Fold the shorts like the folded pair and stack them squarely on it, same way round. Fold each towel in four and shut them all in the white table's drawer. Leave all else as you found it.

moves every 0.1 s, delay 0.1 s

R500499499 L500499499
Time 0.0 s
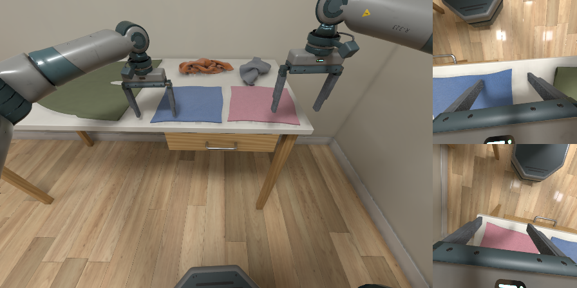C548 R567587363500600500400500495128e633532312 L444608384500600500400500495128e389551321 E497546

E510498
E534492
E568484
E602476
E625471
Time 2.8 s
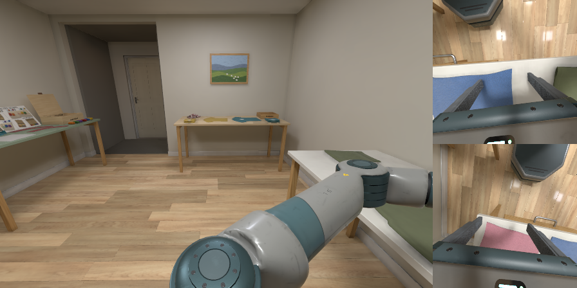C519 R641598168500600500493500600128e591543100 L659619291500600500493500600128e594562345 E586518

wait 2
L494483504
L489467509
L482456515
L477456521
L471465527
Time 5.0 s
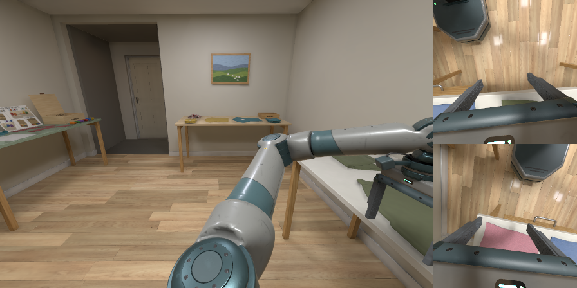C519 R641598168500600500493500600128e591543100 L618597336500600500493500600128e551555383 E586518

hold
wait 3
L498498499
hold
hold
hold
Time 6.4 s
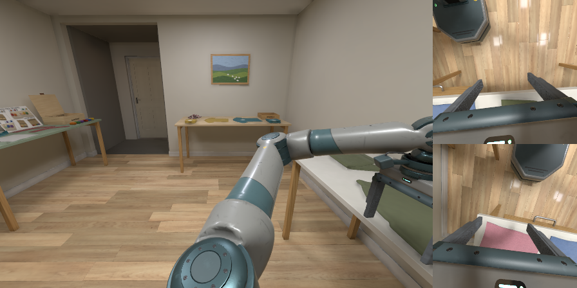C519 R641598168500600500493500600128e591543100 L617597336500600500493500600128e551554383 E586518

R499472499e502475502 L499472500e502475499
R499467499e501472502 L499467499e503472498
R499468499e501473502 L499468499e503473498
R499472500e501475502 L499472499e503475499
R499474500e502476501 L499474500e502476499
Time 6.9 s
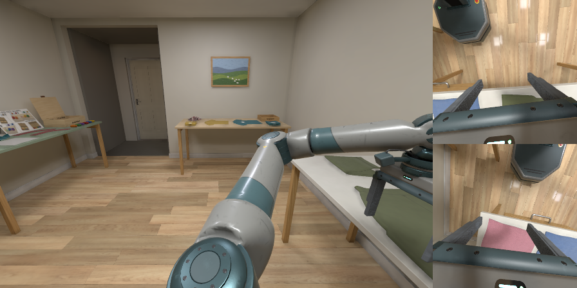C519 R641596168500600500493500600128e591542101 L617595336500600500493500600128e551553383 E586518

R499472500e502474501 L499472500e502473499
R499471499e502472501 L499470500e502471499
R498470499e501471501 L499469499e502470499
R498470499e501472501 L499469499e502471499
R499471500e501473501 L499471499e502473499
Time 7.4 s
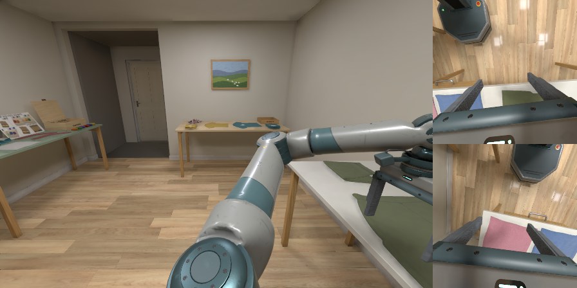C519 R641596168500600500493500600128e591543100 L617595336500600500493500600128e551553383 E586518

R499473500e502474502 L499473499e502474499
R499472500e502474502 L499473499e502474499
R499473499e502474501 L499473500e502474499
R499472499e501473501 L499471500e502472499
R499473499e501474501 L498472500e502473499
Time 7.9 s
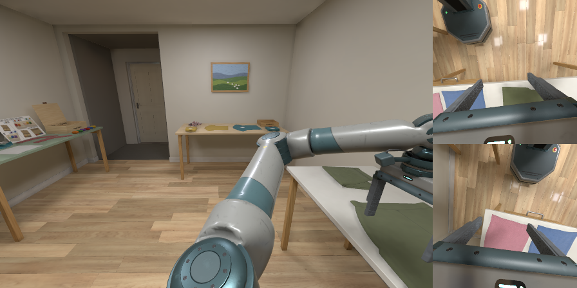C519 R641596168500600500493500600128e591543100 L617595336500600500493500600128e551554383 E586518

R499473499e502474502 L499472499e502474499
R499472500e502474502 L499473499e502474499
R499472500e502474502 L499473499e502474499
R499473500e502475501 L499473499e502474499
R499472499e501474501 L498471499e502473499
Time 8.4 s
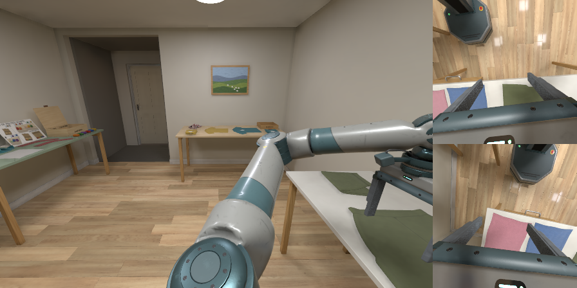C519 R641596168500600500493500600128e591543100 L617595336500600500493500600128e551553383 E586518

R498473499e501474501 L499472500e502473499
R499474499e501474501 L499473500e502474499
R499474499e502475501 L499474500e502474499
R499475500e502475501 L499475499e502474500
R499479500e502477501 L499479499e501476500
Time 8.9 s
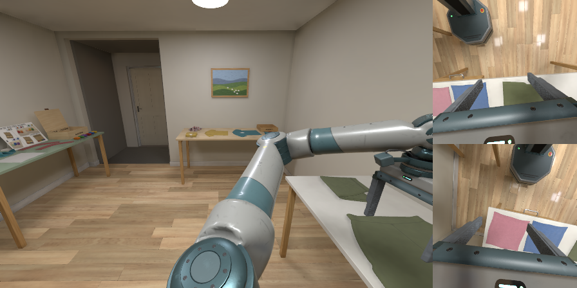C519 R641597168500600500493500600128e591543100 L617596336500600500493500600128e551554383 E586518

R498485500e502483501 L499484499e500482500
R499491499
hold
hold
hold
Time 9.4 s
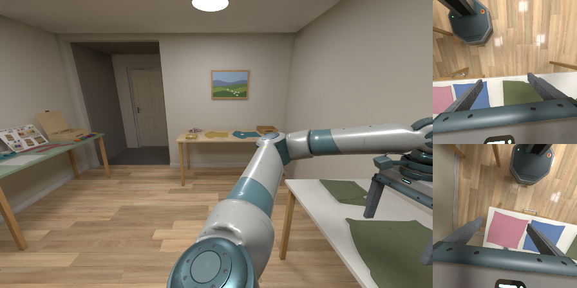C519 R641598168500600500493500600128e591544100 L617597336500600500493500600128e550554383 E586518

hold
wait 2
B501504500
B502509500
B503515499
L499500503 B505520499
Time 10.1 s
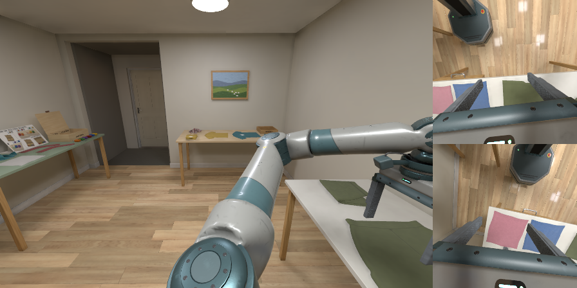C519 R641598168500600500493500600128e591544102 L617597336500600500493500600128e551554385 E586518

B506526499
B507531499
B508535498
B509540498
B510545498
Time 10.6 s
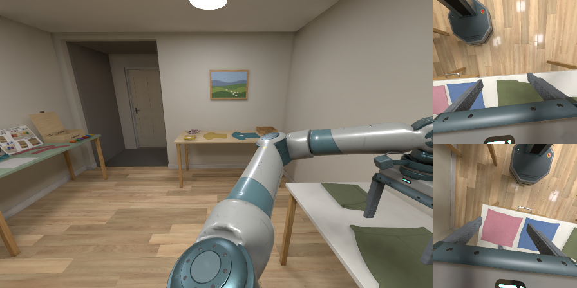C519 R641598168500600500493500600128e591543103 L617597336500600500493500600128e551554385 E586518

B511549498
B512553498
B513557498
B514561498
R498499501 B515564498
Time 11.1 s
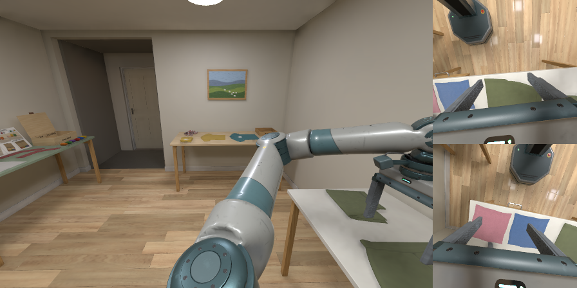C519 R641598168500600500493500600128e591543104 L617597336500600500493500600128e551554386 E586518

B515567498
B516570497
B516572497
B517574497
B517575497
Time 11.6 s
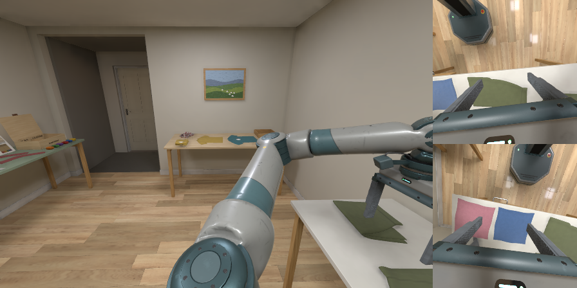C519 R641598168500600500493500600128e591543104 L617597336500600500493500600128e551554387 E586518

B518576497
B518577497
B518577497
B517577497
B517577497
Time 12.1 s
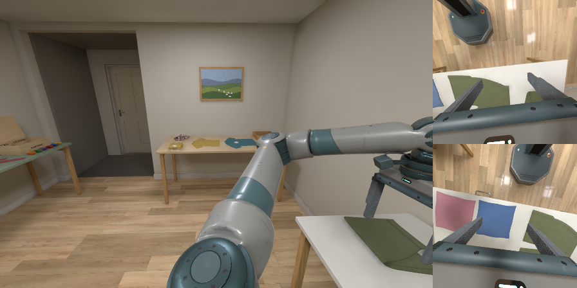C519 R641598168500600500493500600128e591543104 L617597336500600500493500600128e551554387 E586518

B517576497
B517574497
B517572497
B517571497
B516569497
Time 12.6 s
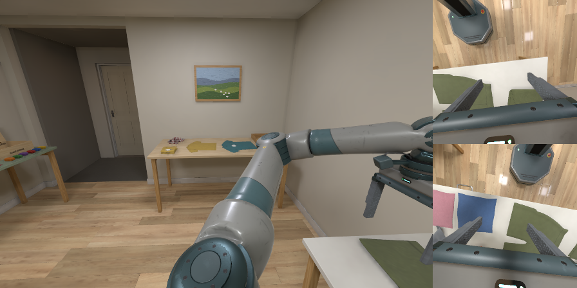C519 R641598168500600500493500600128e591543103 L617597336500600500493500600128e551554386 E586518

B515566498
B514562498
B513558498
B512555497
B512551498
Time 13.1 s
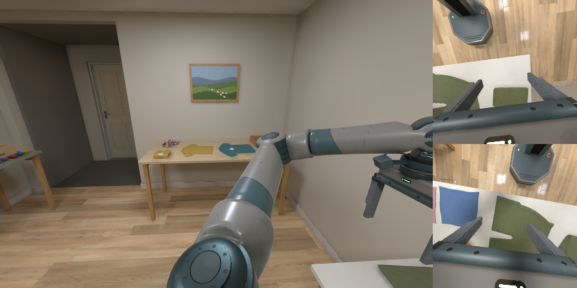C519 R640598168500600500493500600128e591543102 L617597336500600500493500600128e551554385 E586518

B511547498
B510542499
B508538498
B507533499
B506528499
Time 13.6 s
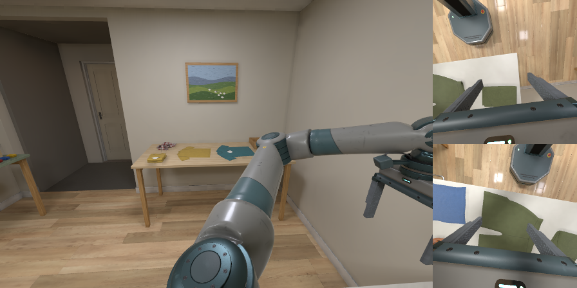C519 R640598168500600500493500600128e590543101 L617597336500600500493500600128e550554384 E586518

B505522499
B504517499
B503511499
B502506500
hold
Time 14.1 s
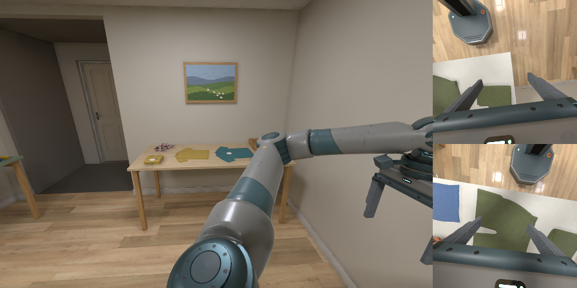C519 R640598168500600500493500600128e590543099 L617597336500600500493500600128e550554382 E586518

hold
hold
hold
hold
E498500
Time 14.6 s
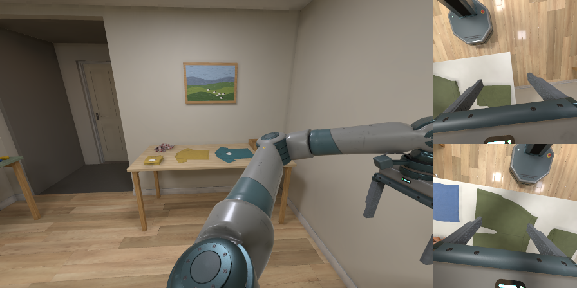C519 R641598168500600500493500600128e591543100 L617597336500600500493500600128e550554383 E586518

E485504
E460512
E428523
E395533
E368542
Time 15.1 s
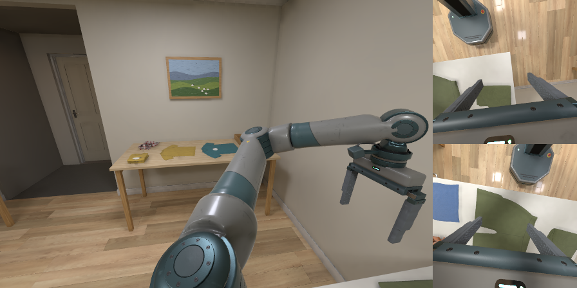C522 R649597193500600500476500597128e612542117 L597596354500600500475500597128e523553388 E576521

E347548
E336551
E334552
E342550
E359544
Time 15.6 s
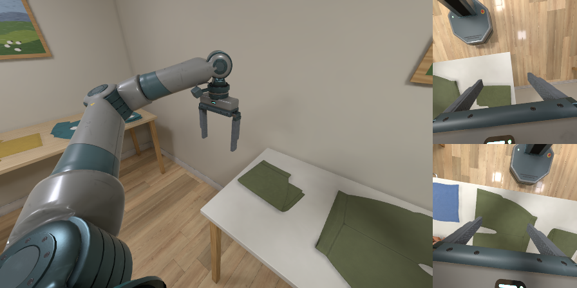C537 R630591307500600500414500550128e658537227 L478590382500600500413500550128e402547353 E530535

E384536
E416526
E451516
hold
hold
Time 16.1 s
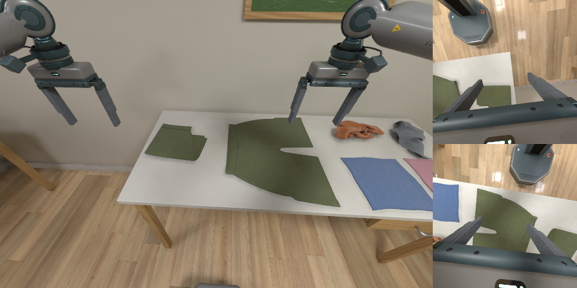C546 R575587359500600500400500501128e639533304 L406586350500600500400500501128e353543287 E501545

hold
hold
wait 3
B504496500
B512491500
B520484500
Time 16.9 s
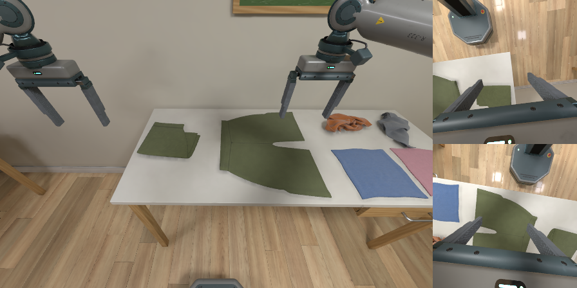C546 R573587360500600500400500500128e639533308 L404586349500600500400500500128e354543287 E500545

B528479500
B535473499
B542468499
B546464499
B551461500
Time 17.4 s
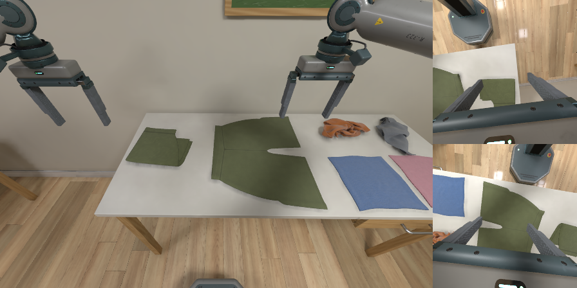C546 R573587361500600500400500500128e640533309 L404586349500600500400500500128e355543288 E500545

B554459500
B556457499
B557455499
B558455499
B557456499
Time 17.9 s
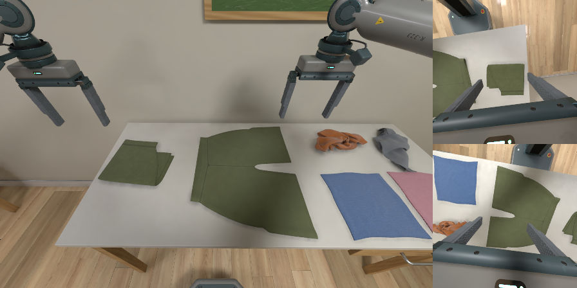C546 R573587360500600500400500500128e640533309 L404586349500600500400500500128e355543288 E500545

B554459499
B550462499
B545465500
B539469500
B533474500
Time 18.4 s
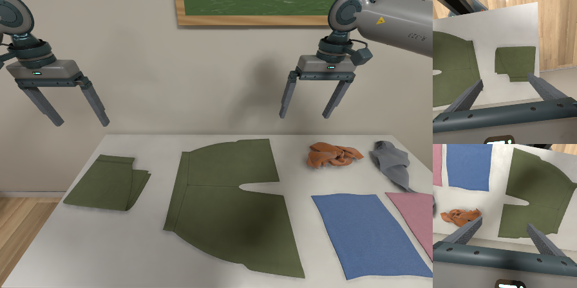C546 R573587360500600500400500500128e639533307 L404586348500600500400500500128e354543286 E500545

B526480499
B519486499
B511492500
hold
hold
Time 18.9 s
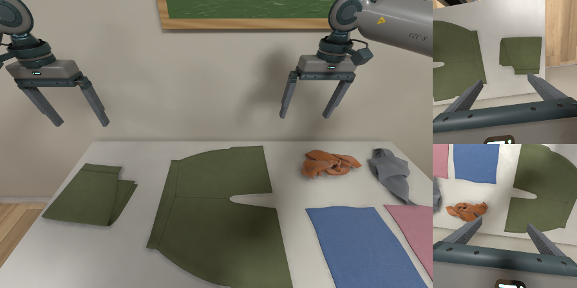C547 R573587360500600500400500500128e637533304 L403586348500600500400500500128e352543284 E500545

hold
hold
hold
hold
hold
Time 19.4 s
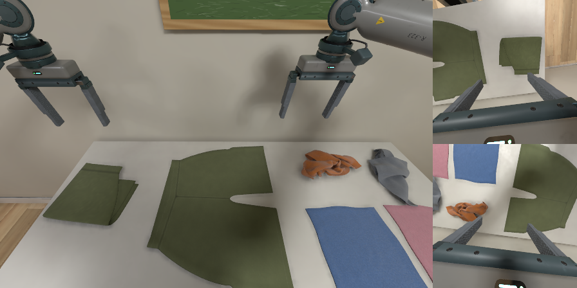C546 R573587360500600500400500500128e637533306 L404586349500600500400500500128e353543285 E500545

hold
hold
E500505
E500521
E500538
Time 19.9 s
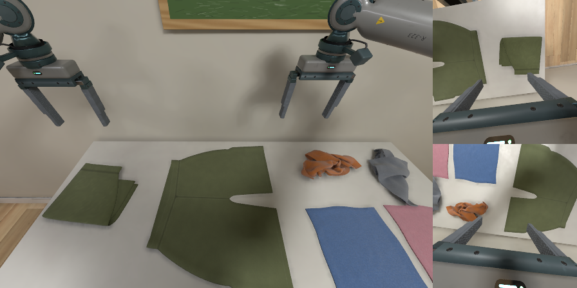C547 R573587360500600500400500500128e637533306 L404586349500600500400500500128e353543285 E500546

E500543
E500532
hold
hold
hold
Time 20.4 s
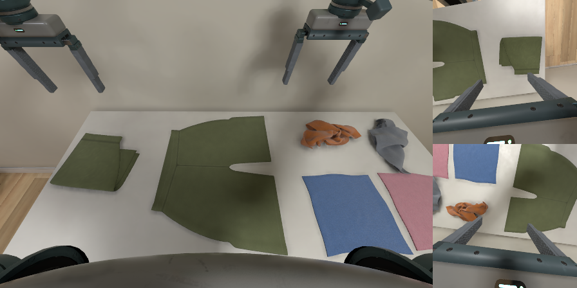C556 R573583362500600500400500500128e637529307 L403583350500600500400500500128e352540286 E500555

hold
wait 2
R498508508500507500460 L510506504500507500460
R495516516500514500460 L520514510500514500460
R493523524500519500460 L528520515500520500460
R493526526500521500465 L530523517500521500465
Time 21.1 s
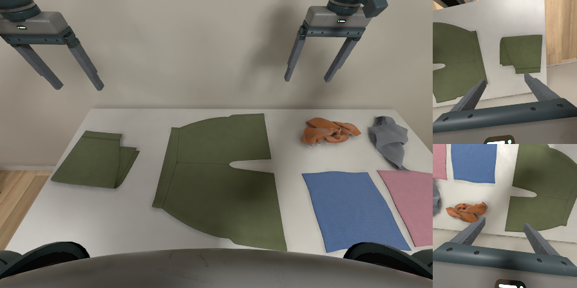C556 R572586365500600500400500509088e635531311 L407585352500600500400500508088e355541291 E500555

R493526526500521500500 L530523517500522500500
R493526524501522500500 L530524515500522500500
R493526523501522500500 L529524514501522500500
R493527523501521500500 L528526513501522500500
R494528523501521500500 L527527514501522500500
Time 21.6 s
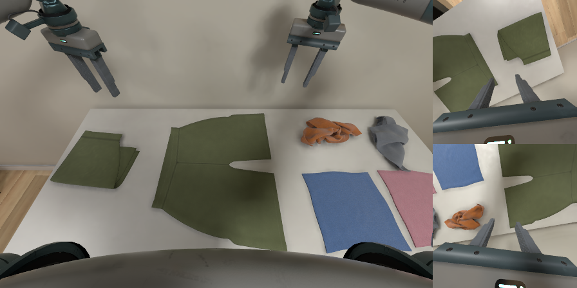C556 R569597375500600499408500538060e629535316 L419595359500600499408500539060e361544300 E500555

R493529522501521500500 L527528514500521500500e518510522
R494530521501522500500 L526528514500521500500
R494530520501522500500 L526529513500521499500
R494530519500521500500e482513514 L524530512501522499500
R494531519500521500500 L524531512501522499500
